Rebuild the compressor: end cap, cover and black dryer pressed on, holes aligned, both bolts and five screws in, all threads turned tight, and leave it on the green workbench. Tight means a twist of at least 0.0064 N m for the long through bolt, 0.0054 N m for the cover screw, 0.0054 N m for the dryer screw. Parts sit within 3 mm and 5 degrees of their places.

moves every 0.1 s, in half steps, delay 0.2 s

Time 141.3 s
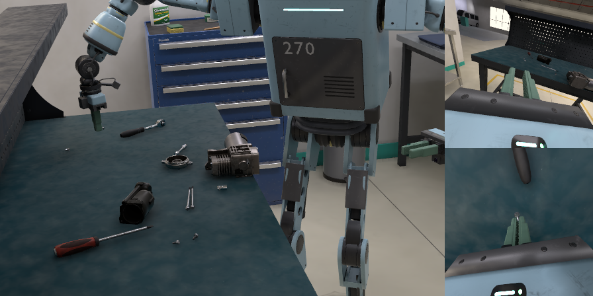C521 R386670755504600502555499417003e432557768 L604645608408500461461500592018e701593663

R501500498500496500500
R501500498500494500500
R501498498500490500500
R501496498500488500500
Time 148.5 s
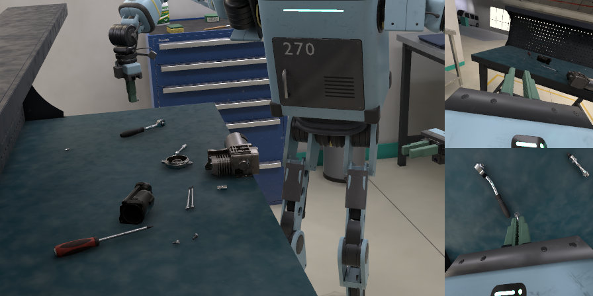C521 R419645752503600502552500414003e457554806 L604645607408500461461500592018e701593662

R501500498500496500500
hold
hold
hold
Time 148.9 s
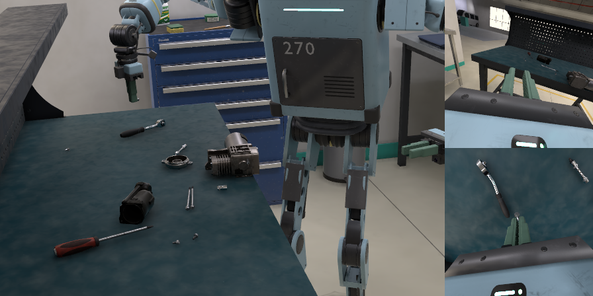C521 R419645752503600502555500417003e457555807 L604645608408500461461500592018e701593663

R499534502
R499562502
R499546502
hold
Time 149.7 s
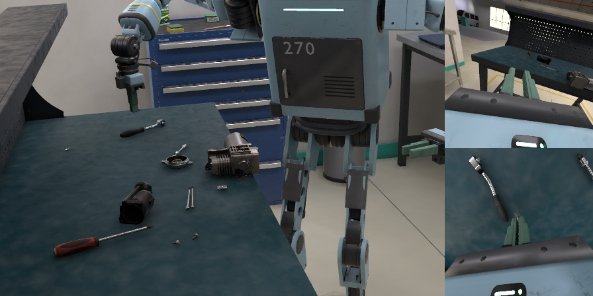C521 R419654752503600502555500417003e453556804 L604645608408500461461500592018e701593663

B498501485
B497503474
B496504463
B494504453
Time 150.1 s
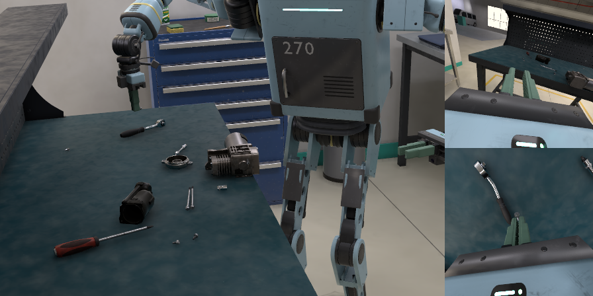C521 R421654760503600502552500414003e457556810 L599645607406500465465500594018e698593658

B493504445
B493505439
B492506433
B491507428
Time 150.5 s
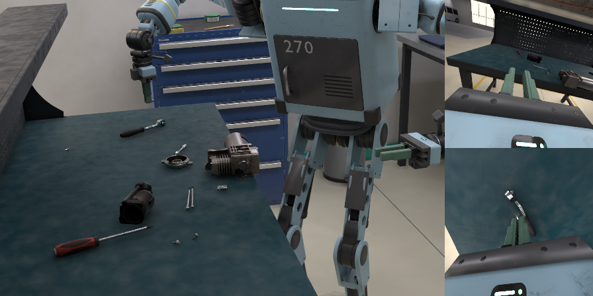C521 R430654786503600501537500407003e475556829 L582645606402500481481500598018e688593640

B491507424
B491507422
B491507422
B491507424
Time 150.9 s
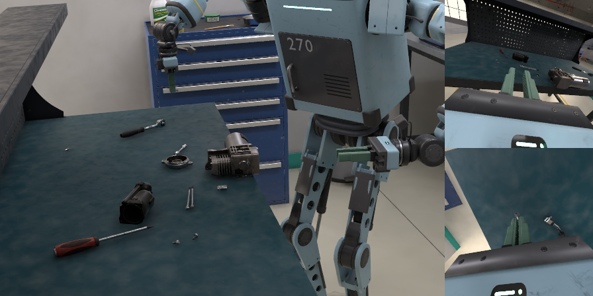C521 R451654819503600500515500401003e505556851 L557645609400500504504500600018e668593618

B491507428
B492506433
B493506438
B493505445
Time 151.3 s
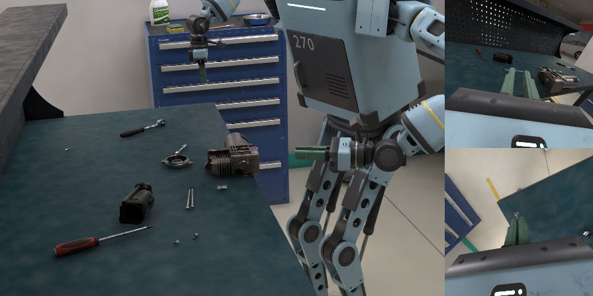C521 R479654846503600499492500400003e538556866 L535645618403500526526500597018e645593602

B494504453
B496503463
R500500500501500498500 B497502473
B498501484
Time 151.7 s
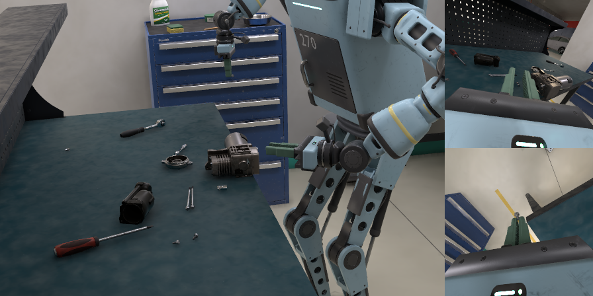C521 R498654859503600499479500402003e557556870 L523645626408500539539500592018e631593595

hold
hold
hold
hold
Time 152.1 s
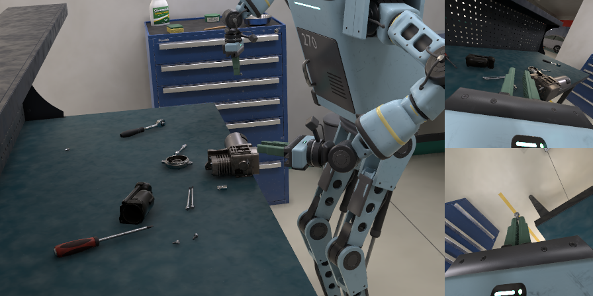C521 R504654863504600499475500403003e565556872 L519645628409500542542500591018e624593593

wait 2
R498500499
R496502495
R491506488
R485510479499500502500
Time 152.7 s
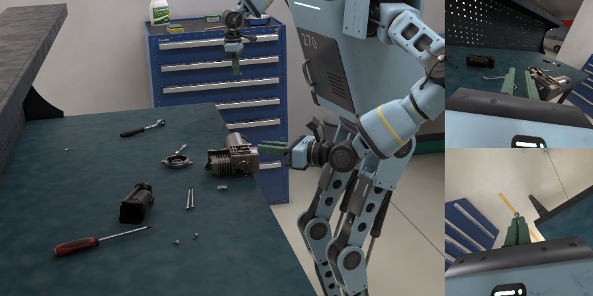C521 R503654862504600499475500403003e564557872 L519645628409500542542500591018e624593593

R477512472496498502500
R472514465496498502500e476522505
R467516454496500502500e467528504
R463518445495500504500e460528501
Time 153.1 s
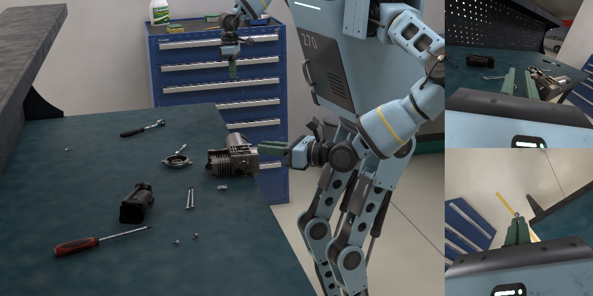C521 R499656858503600498476498403003e561558872 L519645628409500542542500591018e624593593

R456520437494498506500e452528499
R454520428494498506500e448530497
R452518420494498506500
R450516412494498506500
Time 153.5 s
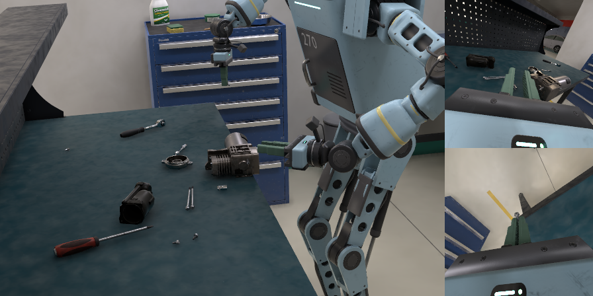C521 R489661843499600494476494403003e550566873 L519645628409500542542500591018e625593593

R450514405494500506500
R449512398491500507500
R452510390491500507500
R456508383491502507500
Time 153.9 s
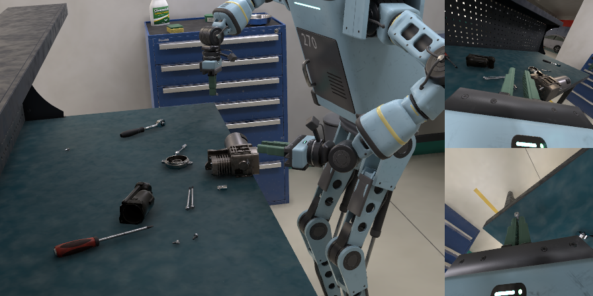C521 R479664825496599490477489403003e538572871 L519645628409500542542500591018e624593593

R462504377491502507500
R466500373493502508500
R472496371493502508500
R478492368491504507500
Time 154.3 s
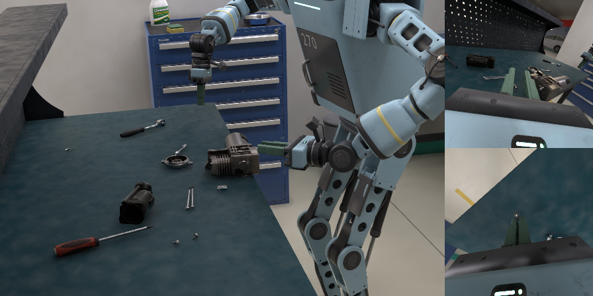C521 R469665799491598484477482404003e522581864 L519645628409500542542500591018e624593593

R486488368491506507500
R495486369491504507500
R501482370491504507500
R508478374493506508500
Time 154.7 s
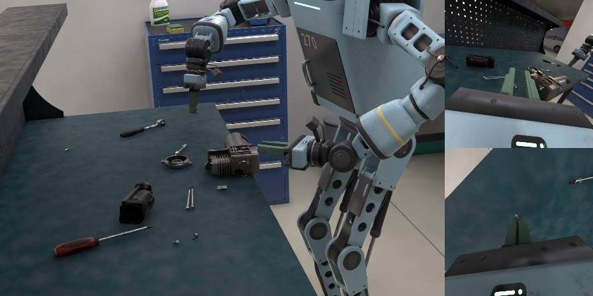C521 R465663766485596478475475407003e502592847 L519645628409500542542500591018e624593593

R512476379493508508500
R518474385493506508500
R523472391494506506500
R527470397494506506500
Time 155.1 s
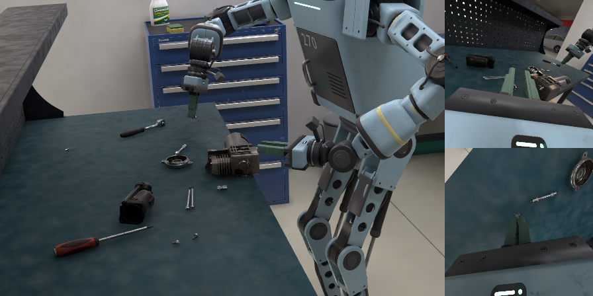C521 R466659743480595475472470409003e493598834 L519645628409500542542500591018e624593593

R530470404494506506500
R532470412494506506500e477502418
R534470420495504504500
R535470425495504504500
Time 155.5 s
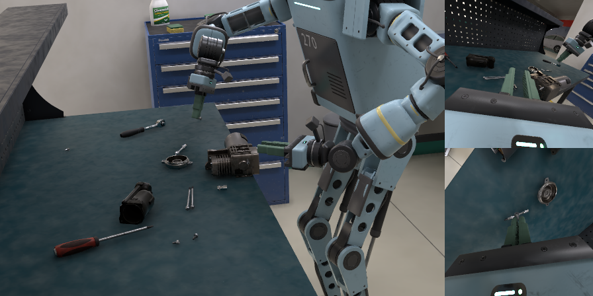C521 R472652720475593472469465412003e485602814 L519645628409500542542500591018e624593593

R534472432495504504500
R531472440495504504500
R531476448498504503500
R529478455498502503500
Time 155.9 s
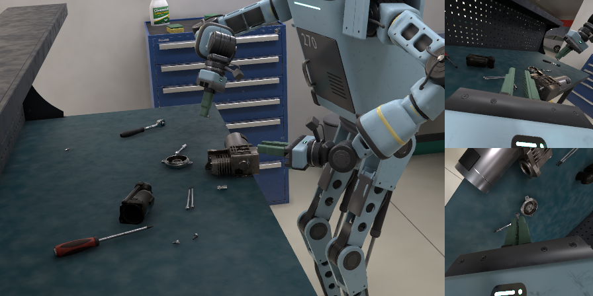C521 R480645703470591470467461414003e482602794 L519645628409500542542500591018e624593593

R526480460498502503500
R524482468
R520486475497502501500
R514490480497502501500
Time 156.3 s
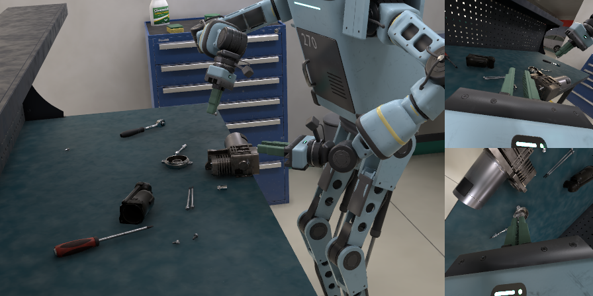C521 R486640694468590470466459415003e482601783 L519645628409500542542500591018e624593593

R510494487
R506496494
hold
hold
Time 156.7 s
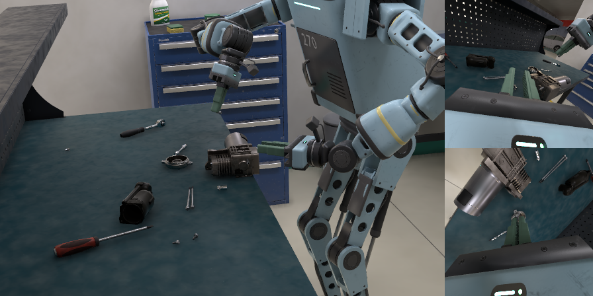C521 R488639690467589469466458416003e482601780 L519645628409500542542500591018e624593593

hold
R501500498 L484496546500498500503
L466492592
L460490609
L462488606500498500500
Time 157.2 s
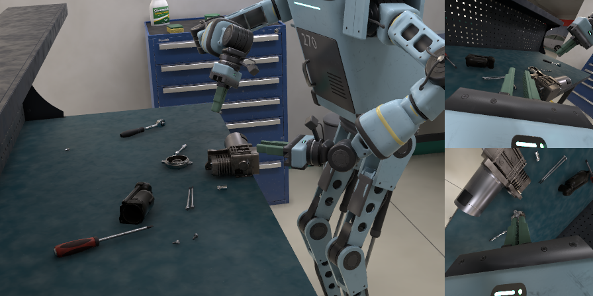C521 R488639690467589469466458416003e482601779 L517644635409500542542500591021e624598594

L467490599
L468492593500498500500
L474494575
L484494554e510576562
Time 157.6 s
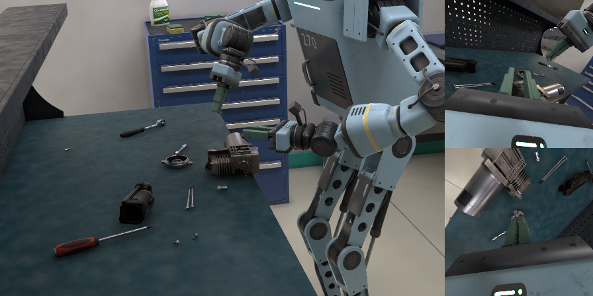C521 R488639690467589469466458416003e482600779 L509642658408500540540500592021e623619604

L488494539e496542535
L487494537500500500500e475514503
L486494536
L485498537500498500500
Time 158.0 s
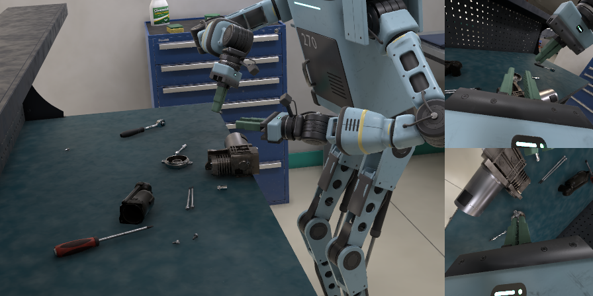C521 R488639690467589469466458416003e482600779 L505640670408500539539500592021e621630612

L477496558e442518503
L469492586500498500500e421532518
L476494567e439524517
L491498527498500499500e475508506
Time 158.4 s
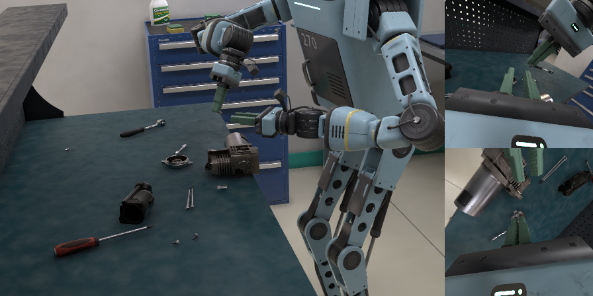C521 R488639690467589469466458416003e482601779 L502640679408499538538500592021e613632611

hold
hold
hold
hold
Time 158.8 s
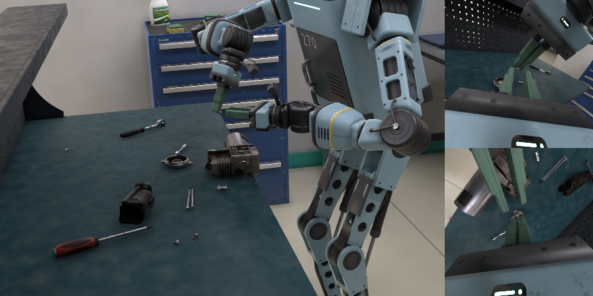C521 R488639690467589469466458416003e482601779 L499639687407500538538500593021e605635614

hold
hold
hold
L486504503501500503500
L473506507502500504500
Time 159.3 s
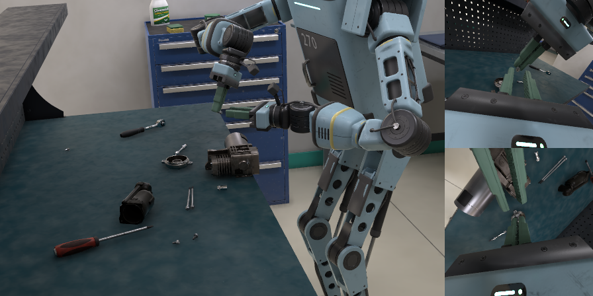C521 R488639690467589469466458416003e482601779 L499639687407500538538500593021e605635614

L472504509
L477500507
L488500504
hold
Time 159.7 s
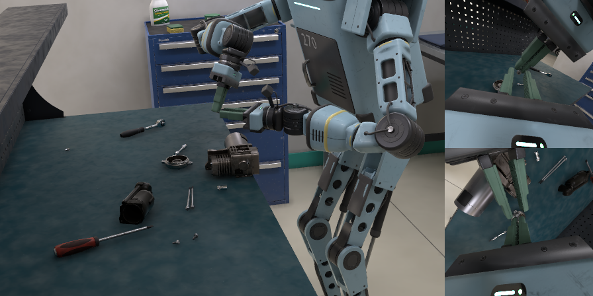C521 R488639690467589469466458416003e482601779 L493640689408498538538500592021e601638617

hold
L500500500500500500479
hold
hold
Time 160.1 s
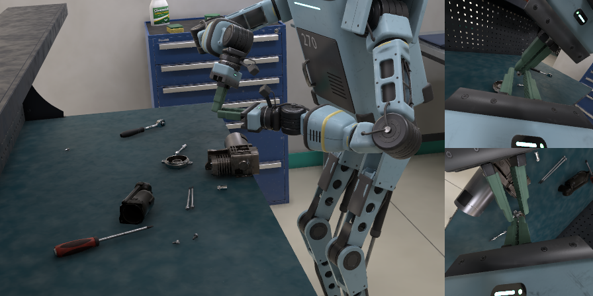C521 R488639690467589469466458416003e482601779 L493640689407498538538500593019e601638617

hold
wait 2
R500500500502500501513
hold
hold
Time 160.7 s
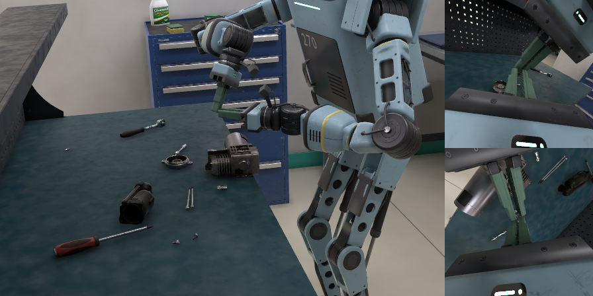C521 R488639690467589469466458416011e482600779 L493640689408498538538500592008e601638617

hold
R502492504
R509476508
R513468510498502499500
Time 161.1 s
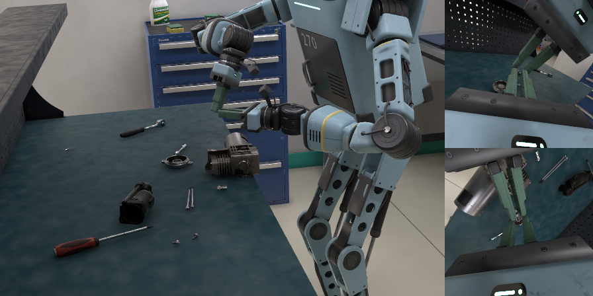C521 R488639690467589470466459416016e482600779 L493640689407498538538500593008e601638617

R514472508497506498500
R514484499495518492484 L526500488500494500500
R516496489490532485500 L570500465500482500500
R521514477486546477500 L596516448500472500500
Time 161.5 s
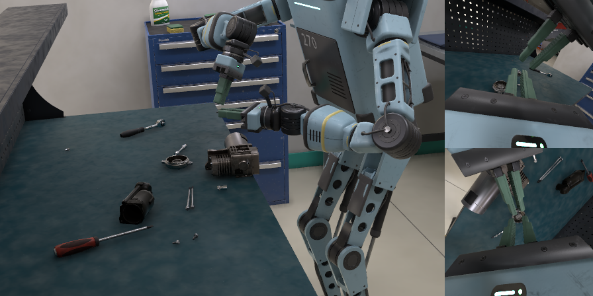C521 R491632692467589469459457419015e481599778 L495640688407498536536500593008e603637617

R522526467480558472500 L598544445500464500500e615494522
R521534461476566470500 L586572449500462500500e595496531
R517536459477568468500 L572590457500466500500
R518536457477568468500 L562602462500472500500
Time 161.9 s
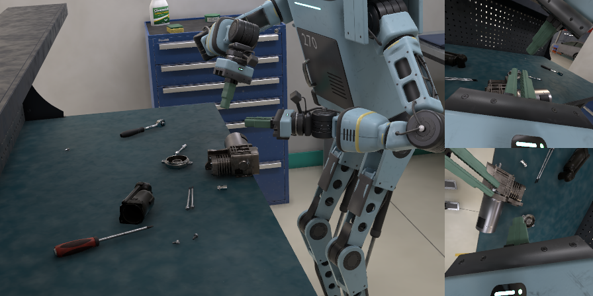C521 R496637685473591469423460451000e486608772 L515648676401499513513500599008e626635619

R520538458477570468500 L557608467501474498500
R520536458477570468500 L536598470501478498500
R520536458475570468500e529532478 L499580474500484500500
R518542462477562472500e527530486 L481552482500492500500
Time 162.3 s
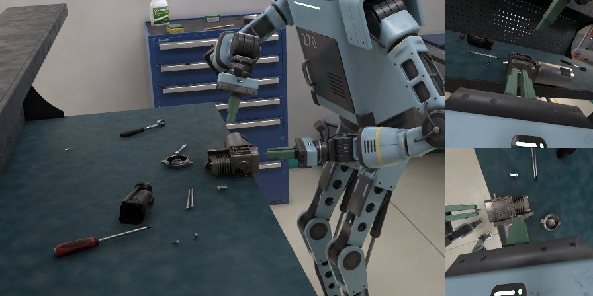C521 R500646676479592467402479504000e495620765 L527670669400499494494499600008e634638627

R513556470484548476500 L486522492
R510550480489532484500
R504524493
hold
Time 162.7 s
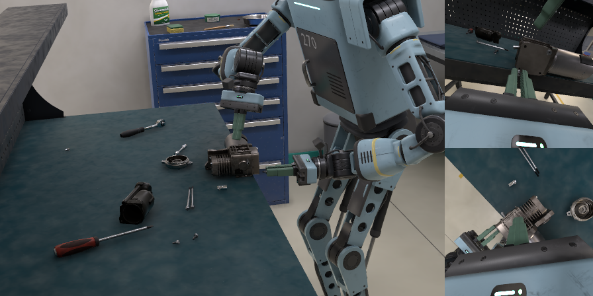C521 R503656669482591463409499542000e502627762 L524677667400499490490499600008e631641629

R499500502500500500500
hold
R500504500
R500510500
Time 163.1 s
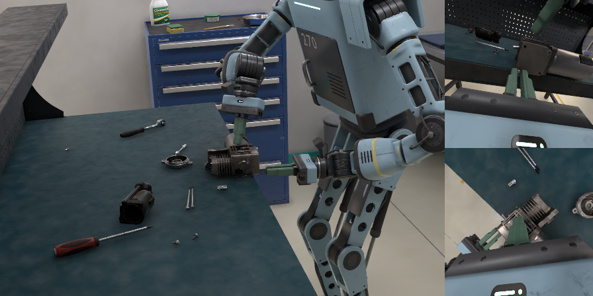C521 R503657669481591462410500543000e502627763 L524677667400499490490499600008e631641629

R500512500
R500512500
R500514500
R500514500
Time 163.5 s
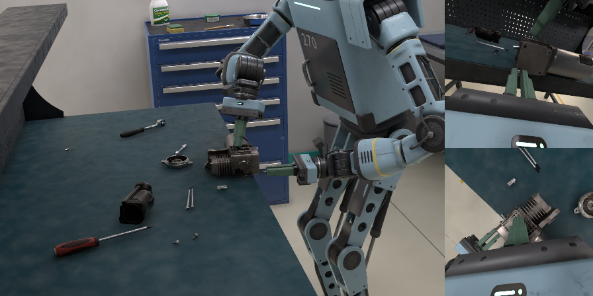C521 R503659669481591462410500543000e502628763 L524677667400499490490499600008e631641629

R499516502
R499518502
R499520502
hold
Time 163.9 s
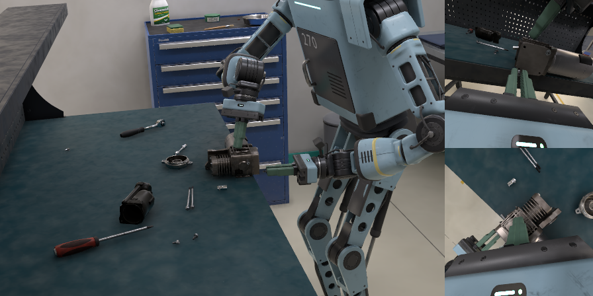C521 R503660669481590461410500543000e503629763 L524677667400499490490499600008e631641629

hold
L496500500501500498500
R499522502 L491500499
L488500500500500496500
L487502499
L488502497
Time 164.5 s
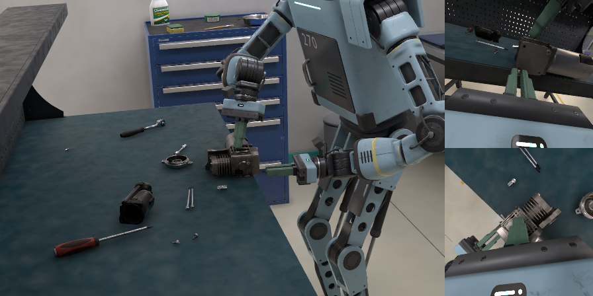C521 R503660669481590461410500543000e503629764 L523677667400500490490499600008e631641630

L490500497
L491498499
L489498498
L498500499
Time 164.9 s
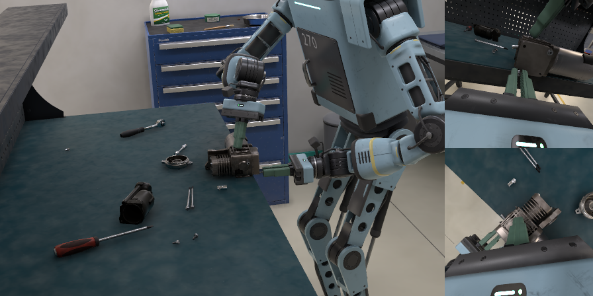C521 R503660669481590461410500543000e503629764 L521677667401502490490499600008e630642630

hold
hold
hold
hold
